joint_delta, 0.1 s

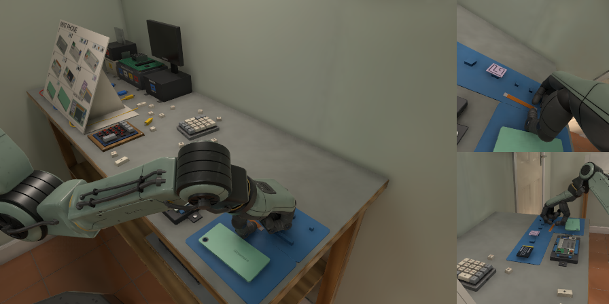R joints 67 20 98 29 -90 -36, 403 -471 -3, 6 6 -100, 92 -38 3, 3, tips 22 41 128, 24 72 130, 8 52 89, -13 48 80. Torso joints 554. Camera 40 -660 461, 67 48 -56, 58 -82 -2

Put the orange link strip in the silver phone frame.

R500500498500502499497t500503500i500497500m500500500r500500500
